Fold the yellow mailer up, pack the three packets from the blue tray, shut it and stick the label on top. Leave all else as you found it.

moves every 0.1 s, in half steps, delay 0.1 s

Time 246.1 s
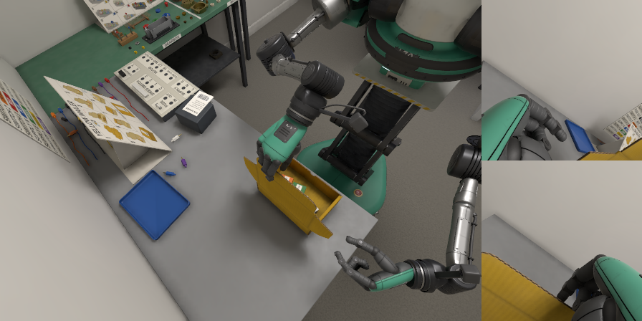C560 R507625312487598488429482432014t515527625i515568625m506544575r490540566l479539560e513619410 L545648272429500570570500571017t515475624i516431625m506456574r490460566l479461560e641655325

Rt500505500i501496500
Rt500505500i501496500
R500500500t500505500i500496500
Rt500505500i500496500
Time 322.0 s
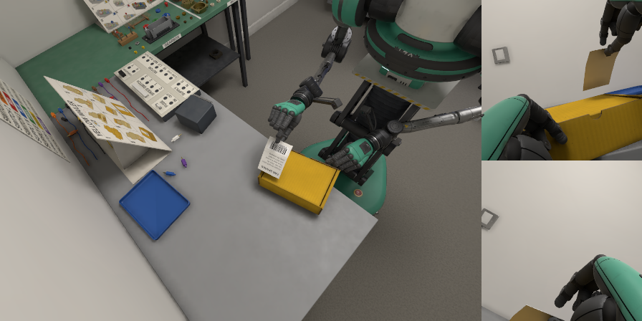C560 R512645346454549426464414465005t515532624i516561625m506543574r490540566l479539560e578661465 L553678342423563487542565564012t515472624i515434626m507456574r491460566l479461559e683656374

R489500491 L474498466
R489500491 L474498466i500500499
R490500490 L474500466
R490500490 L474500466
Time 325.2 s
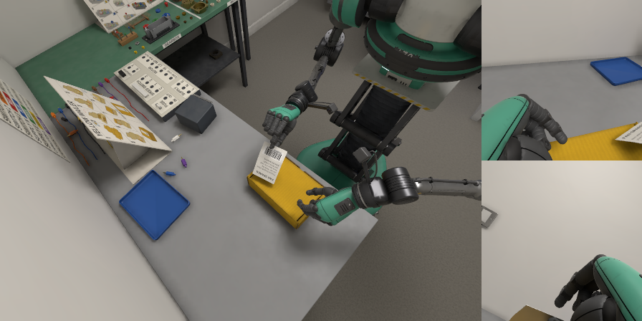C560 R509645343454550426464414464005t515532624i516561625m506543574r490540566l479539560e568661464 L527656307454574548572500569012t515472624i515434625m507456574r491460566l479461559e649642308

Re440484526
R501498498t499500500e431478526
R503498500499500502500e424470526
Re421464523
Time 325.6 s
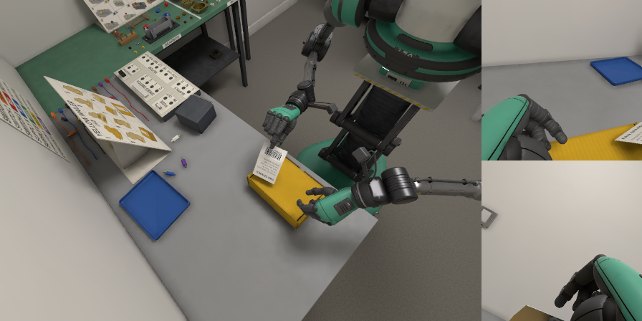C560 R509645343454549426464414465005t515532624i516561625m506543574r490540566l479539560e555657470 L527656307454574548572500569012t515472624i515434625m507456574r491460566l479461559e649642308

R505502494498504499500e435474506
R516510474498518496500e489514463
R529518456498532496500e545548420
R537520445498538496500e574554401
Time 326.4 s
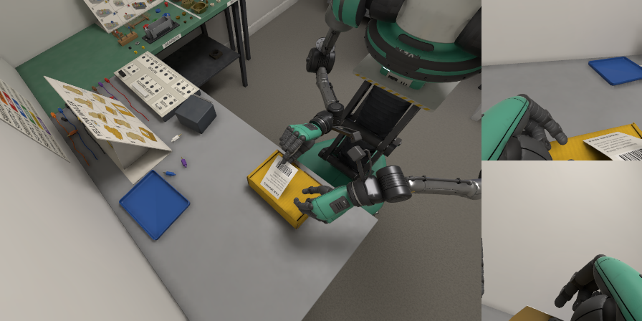C560 R518654334438550440453415478005t515532624i516561625m506543574r490540566l479539560e562663453 L522657311454574549572500569009t515470624i515436625m507456574r491460566l479461559e644644309

R513546516516500484500e515500513 L438518550t501492498i501508498m500500498r500500499l500500499
R509538508519500480500 L441518550t500500499i500501501m499500500r499500500l500500501
R505528504519500480500 L450518542t500496499i500502500l500499500
R503514503511500486500 L470524524t499505501i499496501m500500501r500500501l500500501
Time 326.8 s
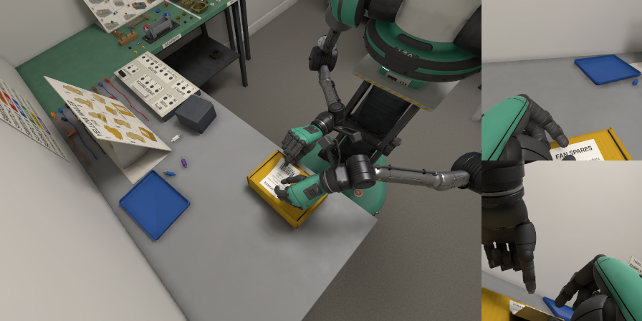C560 R520663336445565447442425468005t515532624i516561625m506543574r490540566l479539560e565664455 L510661321454574549573500568006t515467623i516438625m506456574r490460566l479461559e632646315

R502504501 L491528508t500503501
L500532500
L501532498
L501532498
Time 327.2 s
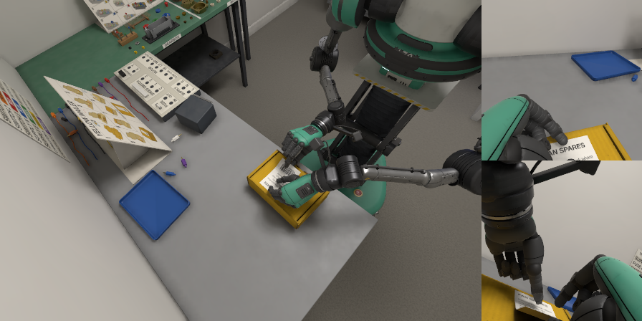C560 R520664336446567448441427467005t515532624i516561625m506543574r490540566l479539560e565664454 L508668322454574549573500568009t515470624i515436625m507456574r490460566l478461560e632648317

L500528500
Lt498500500
L503524503t496500500i499499501
Lt497498499
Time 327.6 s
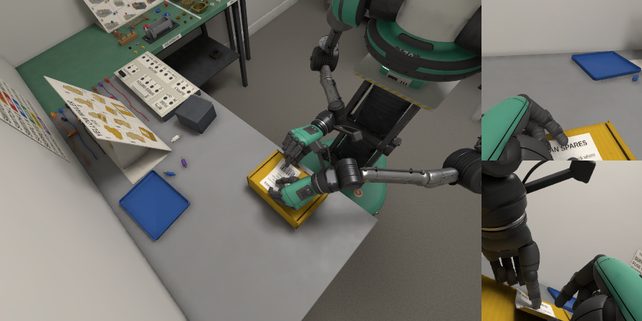C560 R521664337446567448441427467005t515532624i516561625m506543574r490540566l479539560e565664454 L508669322452573549573502569008t518470624i516437625m507456574r490460566l478461560e632648317

Lt497494498i500504499m500500499r500500498l500500499
R498500499t499500500 Lt498489497i501508497m500500497r500500497l501500497
Lt499493498i500506498
Lt499495499i500507498m500500497r500500497l501499497
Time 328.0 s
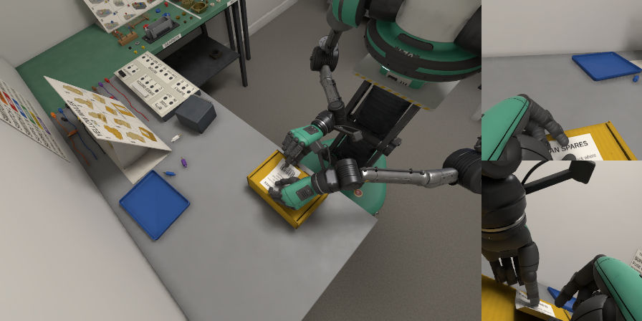C560 R521664336446567448441427467005t515532624i516561625m506543574r490540566l479539560e565664454 L508669322452573549573502569000t518462622i517442623m507456572r490460564l479461557e633648317

Lt499495499i500506499m500500497r500500497l501499497
Lt499497499i500504499m500500497
R497500500 Lt498499500i499502500m500500497r500500497l500500498
Rt499501500 Lt498504501i499498501m500500497r500500497l500500498
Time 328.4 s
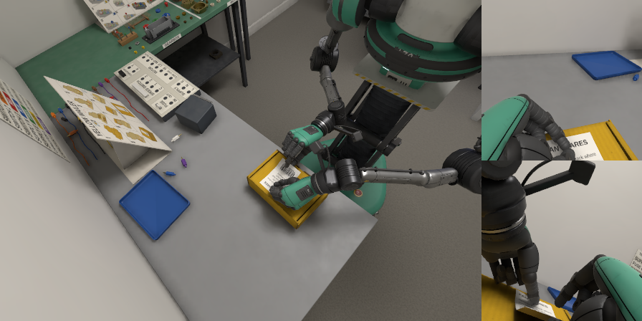C560 R521664336446567448441427467005t515532624i516561625m506543574r490540566l479539560e565664454 L508669322452573549573502569000t518459621i517445622m507456568r491460561l479460554e633648317

L503518503t498506502i499496502m500500497
Lt498507502i499495502r499499499l500499499
Lt497508502i498494502m500500501r499499500l500499501
R496500499508500494500 Li498493502m500500503r499499502l500500502
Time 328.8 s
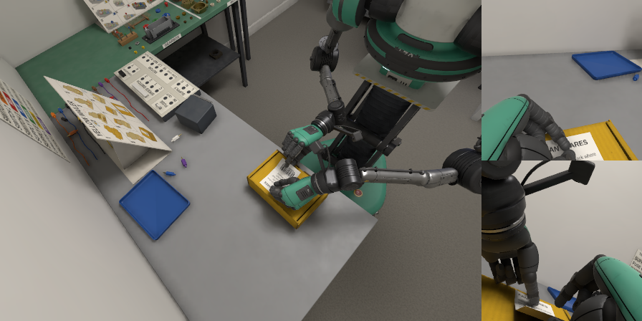C560 R521664337446567448441427467005t515533624i516561625m506543574r490540566l479539560e565664454 L508669322452573549573501569000t518461622i517445623m507456566r490459559l479460553e633648317

R493500496517500483500t499500500 Lt497507502m500501504r500500503l500501503
R492500494523500475500 Lm500500503r500500503
R492500494525500474500t498500500 Lm500500503r500500503l501501502
R494500495525498474500e474500463 Ll501500502
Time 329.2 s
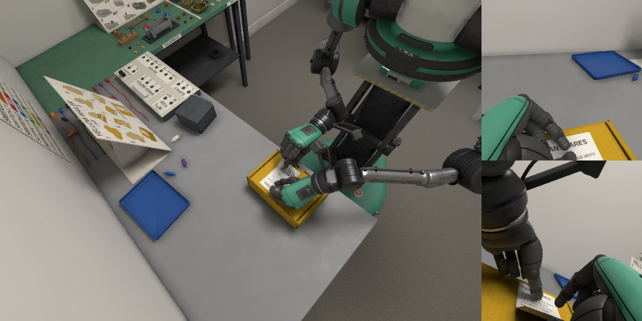C560 R520664336457580459431441458004t515533624i516561625m506543574r490540566l479539560e565664449 L508669322452573549573501569000t518463623i517444623m507456570r490459562l478461556e633648317

R494500495523498475500t498499500e457496461 Li498493502m499500502
R494502492523500475500e448492459 Lt497506501r500500501
R494504492525500474500t500499500e449488455 Lm500500501l500500501
R494502492525500474500t501500500e459488453 Li499493502m500500501
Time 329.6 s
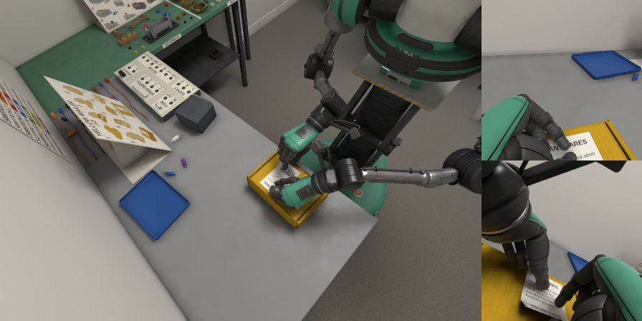C560 R519665336473593473422463449005t514532625i516561625m506543574r490540566l479539560e555663440 L508669322453573549573501569000t518464623i517444623m506456572r490459564l479460558e633648317

R494502495523500472500e464488452
R500502500517500480500e477492468 Lr500500501
R505500504
R508500509
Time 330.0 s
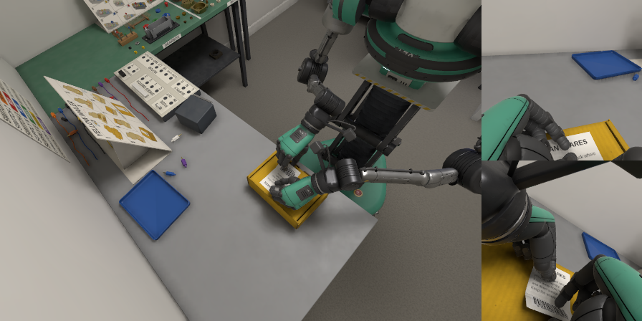C560 R520666336486598484418479446005t515532625i516561625m506543574r490540566l479539560e550661434 L508669322453573549573501569000t518464623i517444623m506456572r490459565l479461558e633648317

R510500510
R510502510
R511502509
R508502506
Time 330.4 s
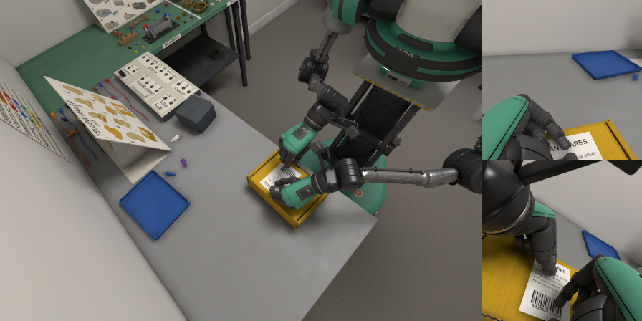C560 R523666338485598484418479446005t515532625i516561625m506543574r490540566l479539560e551662436 L508669322453573549573501569000t518464623i517444623m506456572r490459565l479461558e633648317

hold
hold
hold
R475492490496490507500
R451486480492478516500
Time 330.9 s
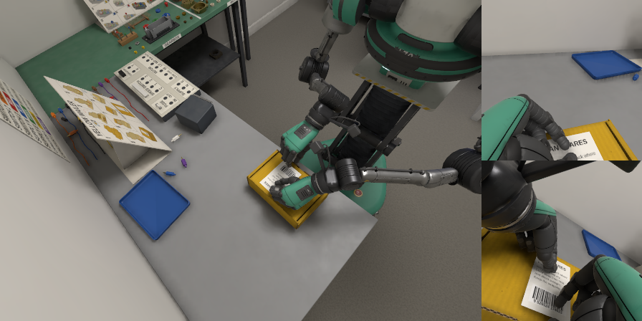C560 R523666339485598484419479445005t515532625i516561625m506543574r490540566l479539560e551662437 L508669322453573549573501569000t518464623i517444623m506456572r490459565l479461558e633648317

R439486476489474519500
R442492473486474520500 Lt497504501i498494502r500500499
R443496468486474520500
R446502471488474518500 Lm500500499l500500499
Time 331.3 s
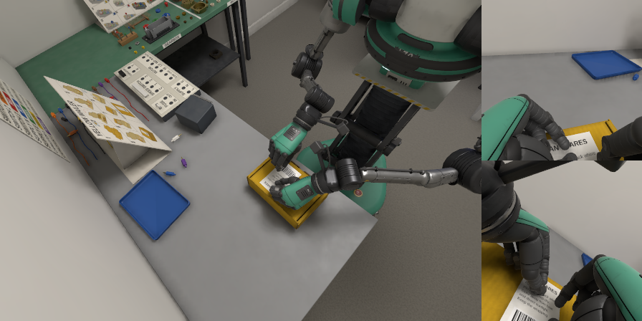C560 R511663333476593473434464434005t515532625i516561625m506543574r490540566l479539560e543659442 L508669322453573549573501569000t518465623i517444623m506456572r490459564l479461558e633648317

R464512481493484512500
R485520493495494506500e493494515
R497524497
R500524500
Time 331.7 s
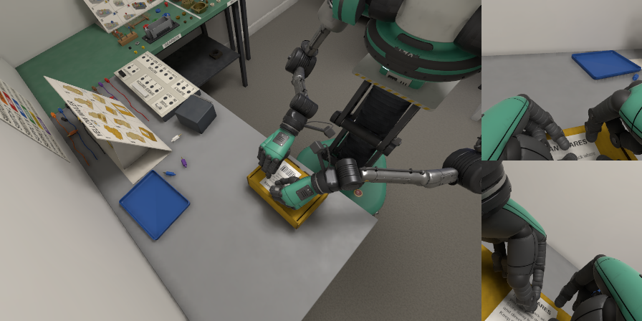C560 R505665330472590466443456430005t515532625i516561625m506543574r490540566l479539560e540657445 L508669322453573549573501568000t518465623i517444623m506456572r490459564l478461557e633648317

R511516506
R521508512
R528506516
R529506519501500498500t501495501
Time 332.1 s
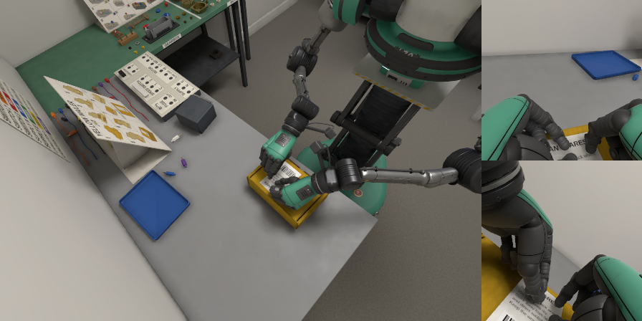C560 R507667331472589465444455431001t515536624i516561625m506543574r490540566l479539560e542658447 L508669322453573549573501569000t518465623i517444623m506456572r490459564l478461557e633648317

R529506519t501493501
R527506517t500492502
R527504517t500492502
R526504516t500493502
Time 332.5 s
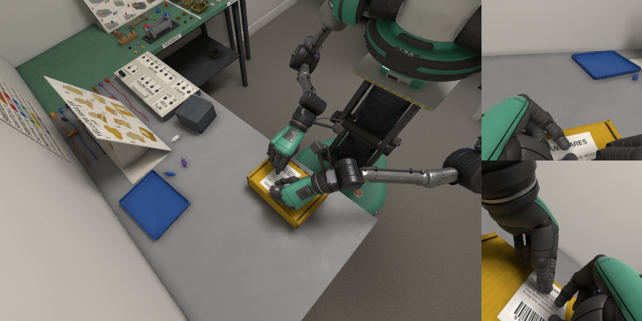C560 R514668335472590465443456431003t515535624i516561625m506543574r490540566l479539560e546659452 L508669322453573549573501569000t518465623i517444623m506456572r490459564l478461557e633648317

R515504510t500493501
R505504504t500494501
hold
Rt499495501
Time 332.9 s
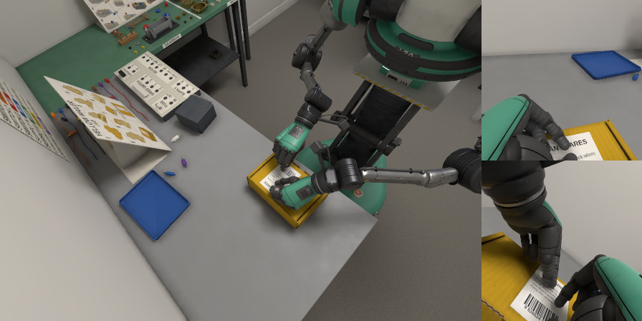C560 R517668337472590465443456431006t516531624i516561625m506543574r490540566l479539560e547659453 L508669322453573549573501569000t518465623i517444623m506456572r490459564l478461557e633648317

Rt499496501 L502518501
R498510499 L502514501
R498514499 L500510500
L495510496
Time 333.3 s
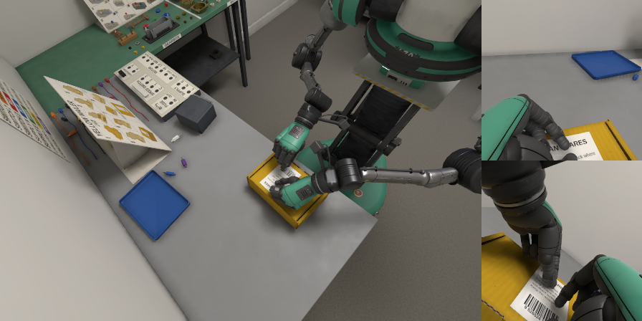C560 R517668337472590465443455431005t515532624i516561625m506543574r490540566l479539560e547659453 L508669322453573549573501569001t518465623i516443623m506456572r490459564l478461557e632648317

L490510490
L487510487t498503501i499494502
L487510487m500500501l501500501
Lt498497500
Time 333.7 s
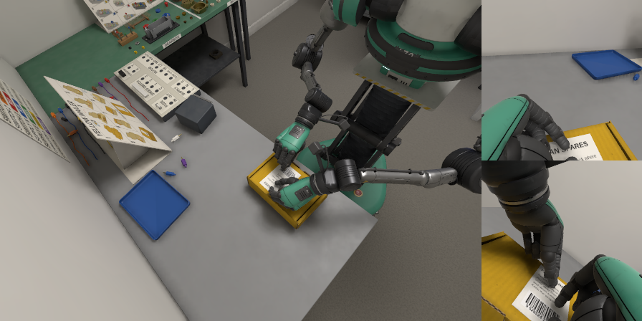C560 R518668337472590465443456431004t515534624i516561625m506543574r490540566l479539560e547659453 L507669321453573549573500568007t517471624i516442624m506456572r490459564l478461557e631647317

L494512495r500500501
Rt500493502 L495512496498500499500
hold
L495508496
Rt500492502 L499490494
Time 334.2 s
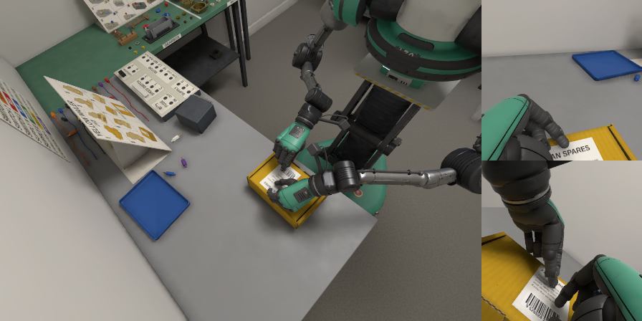C560 R518668337472590465443456431004t515534624i516561625m506543574r490540566l479539560e547659453 L506669320454574549573500568010t517473625i516441624m506456573r490459565l479461558e630647317

R497508497 L506468489
R497490497 L536458472t499504501i499493501m500500501
R493468505499500502500t500490501i499503500 L567462454t499515501i499485501r500501501l500500501e562486463
R475452534488502511500t500486500i499509500 L586468446t500522500i500479500m500500501e579482461
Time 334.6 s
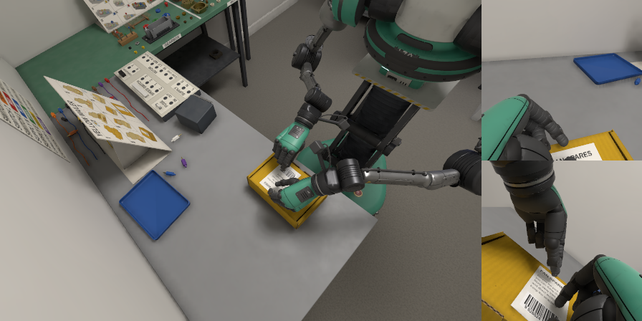C560 R517666337473590466443456430009t515528626i516561625m506543574r490540566l479539560e546659453 L511663316454574549573500568009t515469625i515435626m506456573r490459565l479461558e636645312

R454450565478504521500t500490499i499514500 L589468446t500519499m500500501e582478467
R444458586471504525500t500490499i500516500 L589470449t500511499
R442466592470504527500t500495499 L589470449i500497500
R443474593470504527500 L587470448
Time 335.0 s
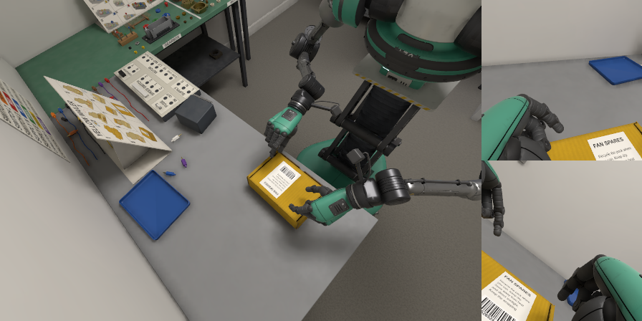C560 R507656350460579453449438440029t515516625i515576625m506543574r490540566l479539560e549653473 L529656305454574548573501568039t515490624i515417625m506456574r490460566l479461559e654640306

R445480595470504527500 L582472448503500500500
R447486596470504527500 L554482467
R451494594474504525500
R468502564484502516500
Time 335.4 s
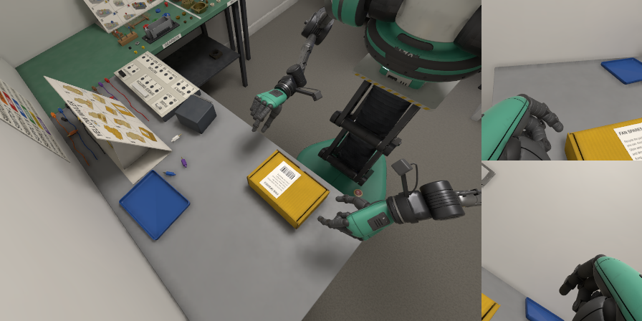C560 R495651369446558439461419457032t515514624i515580625m506543574r490540566l479539560e571651484 L543652297453574549573500569040t515491624i515416626m506456574r490460566l479461559e665636304

R485504527
R495502503
R497502500500502500500
hold
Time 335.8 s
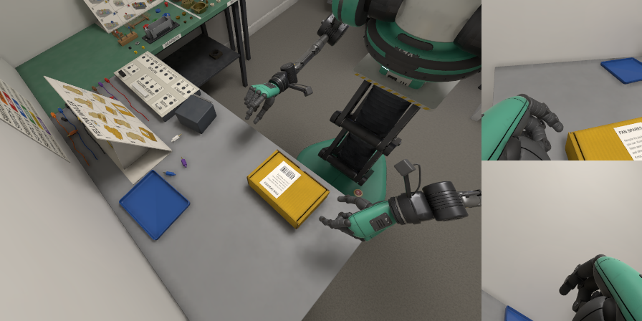C560 R492651375444553437465415461032t515514624i515580625m506543574r490540566l479539560e577652483 L543652297454574549573500568040t515491624i515416626m506456574r490460566l479461559e664636304

hold
hold
hold
hold
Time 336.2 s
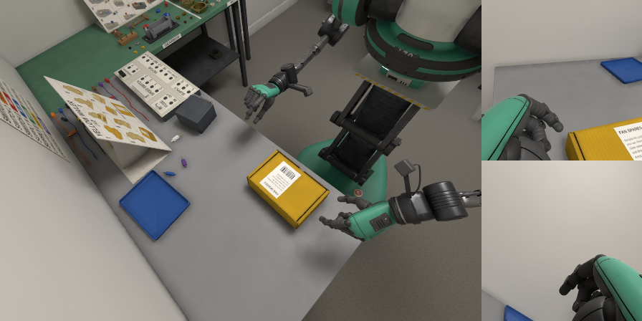C560 R492651375443553437465415461032t515514624i515580625m506543574r490540566l479539560e577652483 L543652297454574549573500568040t515491624i515416626m506456574r490460566l479461559e664636304

hold
hold
hold
hold
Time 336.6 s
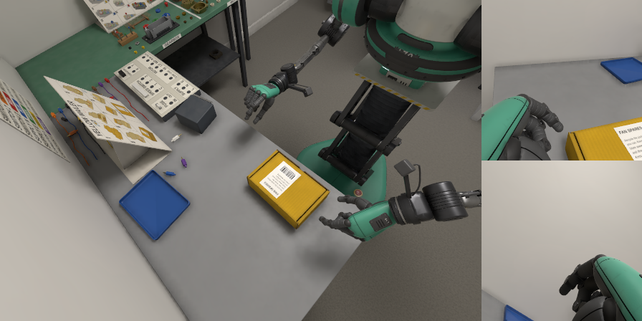C560 R492651375443553437465415461032t515514624i515580625m506543574r490540566l479539560e577652483 L543652297454574549573500568040t515491624i515416626m506456574r490460566l479461559e664636304

hold
hold
hold
hold
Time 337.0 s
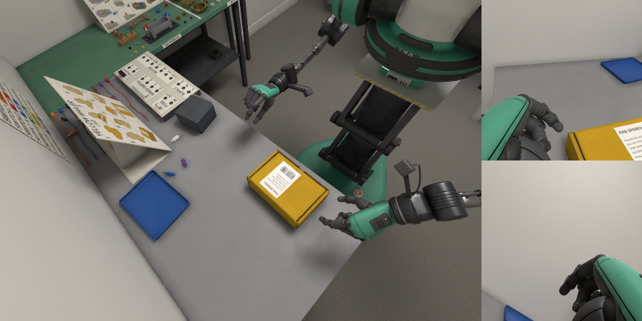C560 R492651375443553437465415461032t515514624i515580625m506543574r490540566l479539560e577652483 L543652297454574549573500568040t515491624i515416626m506456574r490460566l479461559e664636304

done
